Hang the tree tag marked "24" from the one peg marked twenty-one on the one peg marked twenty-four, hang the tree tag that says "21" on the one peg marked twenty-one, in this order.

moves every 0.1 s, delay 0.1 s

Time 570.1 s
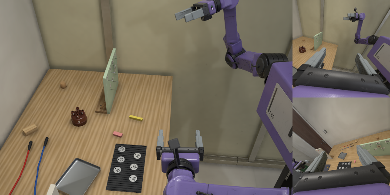C541 R530634525410522463473537589094e606701556 L523662396505515599600494496094e599629323

hold
B501500505
B505500516
B511500533
R497500497 L498501497 B516501549
B519501561
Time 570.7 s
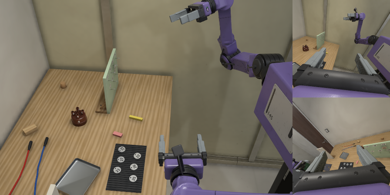C541 R525634520411521459469537587094e599701554 L524661391501515599600494500094e602629321

L499501496 B522501568
B523502571
B523502572
B521501566
B518501555
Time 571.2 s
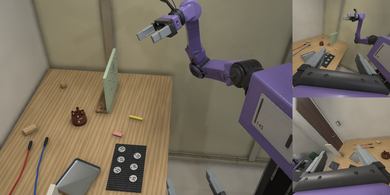C541 R496634484424522439449537577094e560701536 L527662359477515596597493524094e620629311

B514501543
L501499502 B509500528
R502500503
R502500504 L500499503
hold
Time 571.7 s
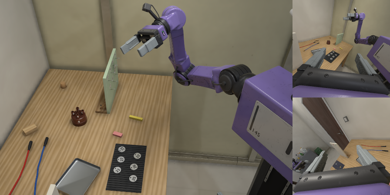C541 R484634461433522429439537570094e541701522 L532662342464515592593493537094e631629307

hold
hold
hold
hold
hold
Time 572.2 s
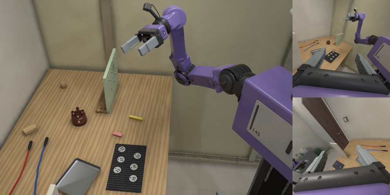C541 R485634462433522429439537570094e542701523 L531662343464515592593493537094e630629307

hold
hold
L500500500
hold
hold
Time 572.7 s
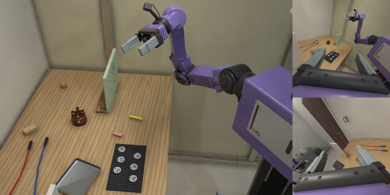C541 R485634462432522429439537570094e542701523 L531662343464515592593493537094e630629307

hold
R500502500 L500502500
R500508500e500509500 L500509500e500509500
R500517500e500518500 L500518500e500518500
R500527500e501527500 L500527500e500526500
R500534500e502534498 L500534500e499530499
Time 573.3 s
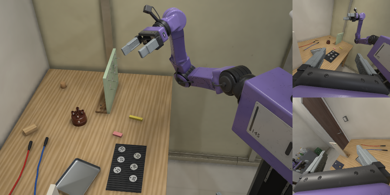C541 R485637462432522429439537570094e542703522 L532665343464515592593494537094e630631307

R500534500e502534498 L500533500e499530499
R500532500e501532499 L500532500e499530499
R500529500e500529500 L500529499e500529500
R500528500e500528501 L500528500e500529500
R500527500e499527501 L500527500e500528500
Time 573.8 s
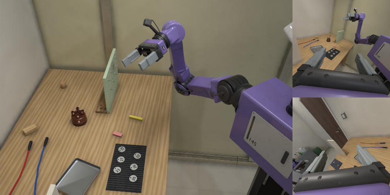C541 R485650462432522429439537570094e542716522 L532678343464515592593493537094e630643307

R500524500e498524502 L500523500e501527501
R500516500e497516502 L500516500e501521501
hold
hold
R501501500
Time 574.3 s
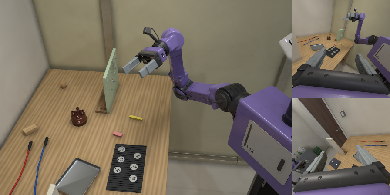C541 R485657462432522429439537570094e542724523 L531685343464515592593494537094e630652307

hold
hold
R497507504501501500500
R492514508502503500492
R486526516503506500500
R481536524505509499494
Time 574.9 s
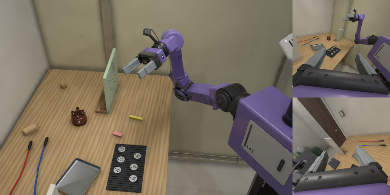C541 R484660464431522431440536571086e542725522 L532685343464515592593494537094e630652307

R477546533506511499500
R476551540507513499493
R477554546507514499500
R479554550508514499493
R482553554508514499500
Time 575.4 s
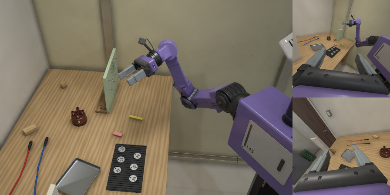C541 R475677477422528444452531582066e552736520 L531685343464515592593494537094e630652307

R485551556508514499493
R489548559508514498500e535517495
R492546562508514498494e534514496
R495543564508514498500e532511496
R498540567508515499495e529510495
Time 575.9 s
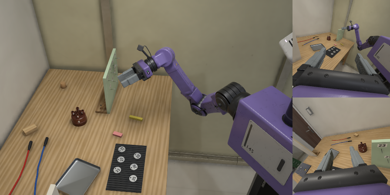C541 R469696499414533462468522592053e565745517 L531685343464515592593494537094e630652307

R501537568508515499500
R503534569508514499500
R505531571509514499500
R506529572508514499500
R506527573508514499500
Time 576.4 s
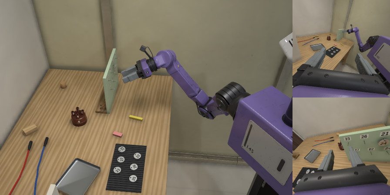C541 R468710526409537483486512598048e575748516 L531685343464515592593494537094e630652307

R505524573508514499500
R501520569508514499500e502497505
R496517562507513499500e497495507
R490513547505510499500
R486509530
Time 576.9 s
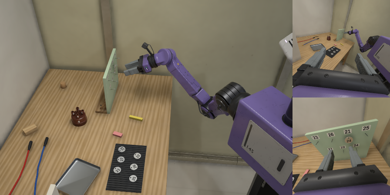C541 R469719553408539503504502600048e577748516 L532685343464515592593494537094e630652307

R488505515
hold
hold
hold
hold
R494500501500500500497
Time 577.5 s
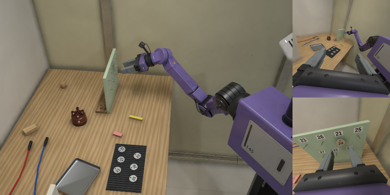C541 R465721558408539507507500600048e574747518 L531685343464515592593494537094e630652307

R488501501500500500494
R481502502
R478503502
R478503503500501500500
R480502502
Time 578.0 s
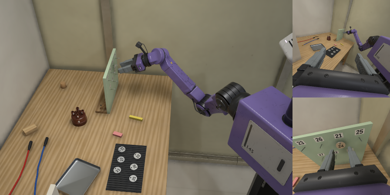C541 R460721559408539507507500600042e571746518 L531685343464515592593494537094e630652307

R486502502
R493501501
hold
R500500500501500501494
hold
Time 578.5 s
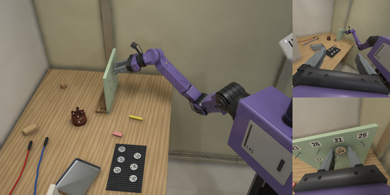C541 R455722559408539507508500600042e567745519 L531685343464515592593494537094e630652307

R500500500500500500494
R500500500500500500500
R500500500500500500494
hold
R500500500500500500494
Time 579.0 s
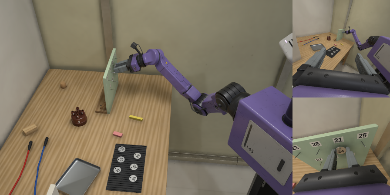C541 R455722559408539508508500600032e567745518 L531685343464515592593494537094e630652307

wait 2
R504498499
R508497499
R513496499
R517496499
R520500500
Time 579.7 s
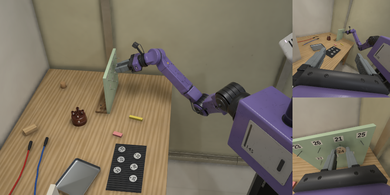C541 R457721559408539508508500600031e568745518 L531685343464515592593494537094e630652307

R522506502
R517521508e516508492
R512536514e513509490
R505546518e508509488
R501548519e503509488
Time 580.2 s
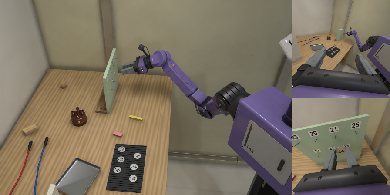C541 R464728562408539508508500600031e574748516 L532685343464515592593494537094e630652307

R497539515 L500500500
R494528510
R494515506
hold
hold
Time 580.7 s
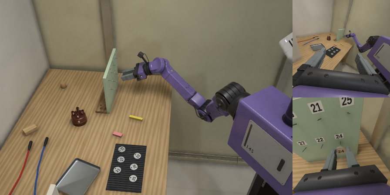C541 R463740566408539507508500600031e573750513 L532685343464515592593494537094e630652307

hold
R500500500
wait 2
R498500500
R495500500
R493500501
R493501501
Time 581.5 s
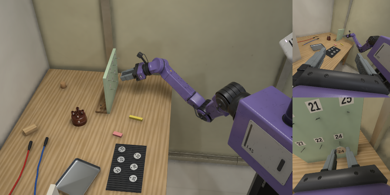C541 R462741567408539508508500600031e572750513 L532685343464515592593494537094e630652307

R493501501
R494501500
R494501500
R494501500
R493501501
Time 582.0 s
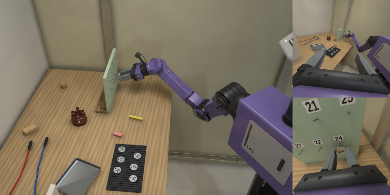C541 R459741567408539508508500600031e570749513 L532685343464515592593494537094e630652307

R492501501
R492501501
R493501501
hold
R498501500
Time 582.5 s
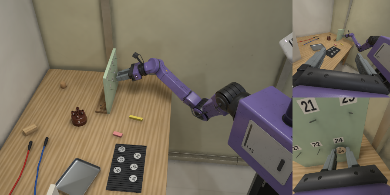C541 R456741567408539508508500600031e568749513 L532685343464515592593494537094e630652307

hold
hold
R500500500500500500515
hold
R500500500
hold
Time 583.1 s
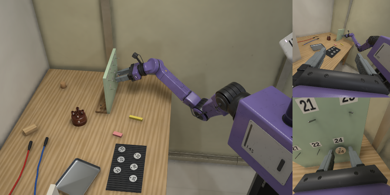C541 R456742567408539508508500600046e568749513 L532685343464515592593494537094e630652307

R501500500
R505499499
R512498499
R521496498
R530495497
R535493496e528506497
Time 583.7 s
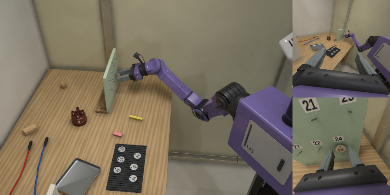C541 R458741567408539508508500600046e570749513 L531685343464515592593494537094e630652307

R536493496
R531494497
R524495498
R515497499
R507499499
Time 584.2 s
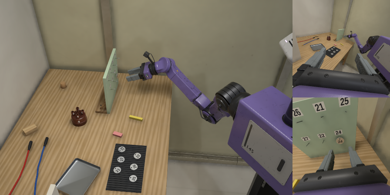C541 R470739566408539508508500600046e579752511 L532685343464515592593494537094e630652307

hold
hold
hold
R501495493501498499500
R501490485502495498500
R501481472503491496500
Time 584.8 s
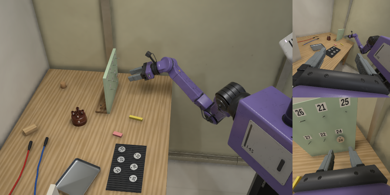C541 R473738565408539507507499600046e581752511 L531685343464515592593494537094e630652307

R501474460505487494500
R502469449506483492500
R502467440507481490500e510478526
R502467434508479490500e507475528
R501469431508479489497e502473529
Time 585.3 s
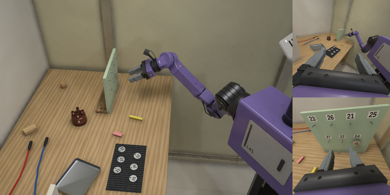C541 R474728548412547493488492599046e584748517 L532685343464515592593494537094e630652307

R500472429508478490500e496473527
R499475427508478489500
R499479426508478490500
R499483425508478489500
R498488424508478490500
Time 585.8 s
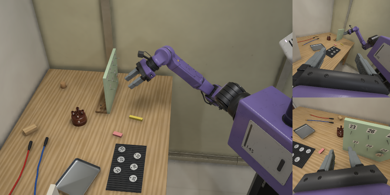C541 R474717521424560476460484590043e582737527 L532685343464515592593494537094e630652307

R497492424508478489500
R496496424508479490500
R496500425508479490500e462466514
R495506426508479490500
R495510426508478490500
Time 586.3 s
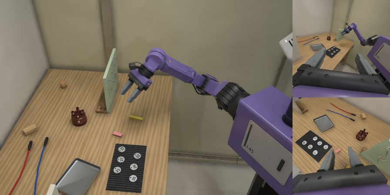C541 R473715491441573465434482573043e570726534 L532685343464515592593494537094e630652307

R494515427508478490500
R493519429508479490500
R493525431508479490500
R492529434508479490500e452444492
R492534436508479490500e452438487
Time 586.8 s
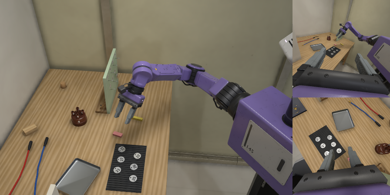C541 R471722463464584460414486549043e552711535 L531685343464515592593494537094e630652307

R492538439508479490500
R492544442507479490500
R492548446507480491500e450448459
R493550454507481491500
R495550462506482492500
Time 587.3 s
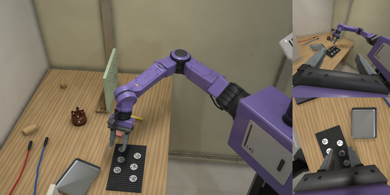C541 R469738440487592464403494522043e533687526 L531685343464515592593494537094e630652307

R497542473504487494500
R498533483502492497500
R498520491
hold
hold
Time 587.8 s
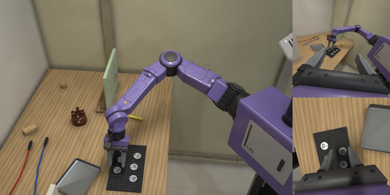C541 R468752432498595468400500507043e522680512 L531685343464515592593494537094e630652307

hold
hold
R500505499500499500497e499498498
R499511498e497498495
R498518497
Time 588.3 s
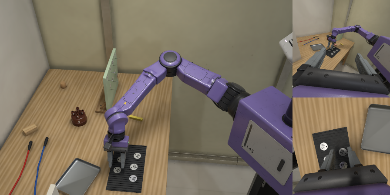C541 R468753431498595467400500507040e522680511 L532685343464515592593494537094e630652307

R498523496
R498522497
R499519498
R500514499
R500510500
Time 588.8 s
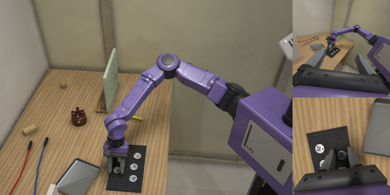C541 R467761430498595468400500506040e519681508 L531685343464515592593493537094e630652307

R500506500
hold
hold
hold
R500501501500500500497
hold
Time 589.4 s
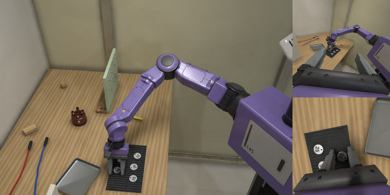C541 R467763430498594467400500506040e519682508 L532685343464515592593494537094e630652307

R500501500500500500497
hold
R500501500500500500497
hold
R500501500500500500497
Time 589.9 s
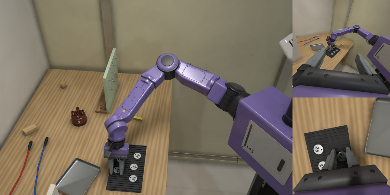C541 R467763430498594467400500506032e519682508 L532685343464515592593494537094e630652307

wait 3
R500495501
R500487503
R498475509501499503500
R496466517503498507500
R494461533505497512500
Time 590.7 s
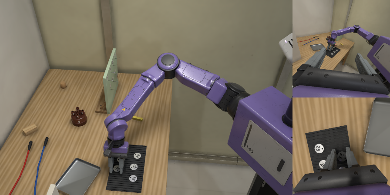C541 R467760431497594467400500506031e520681509 L531685343464515592593493537094e630652307

R493461548506496516500
R493466562507495519500
R495472570508494521500
R497478574509494521500
R499482576510495521500e556557535
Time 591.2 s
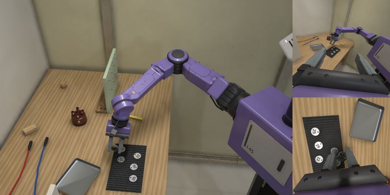C541 R464746449479594473402478500031e532687525 L532685343464515592593494537094e630652307

R501485577510495521500e560557527
R503486579510496521500e563553520
R506486580510495521500
R508487579510495521500
R510487579510495521500
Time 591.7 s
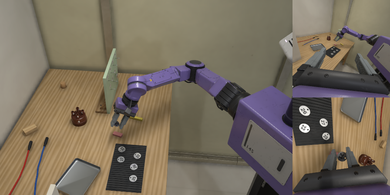C541 R464739478455587480413452489031e555709536 L532685343464515592593494537094e630652307

R511486578510495521500
R513485578510495521500
R514484577510495522500
R515483577509495522500
R515482576509496521500
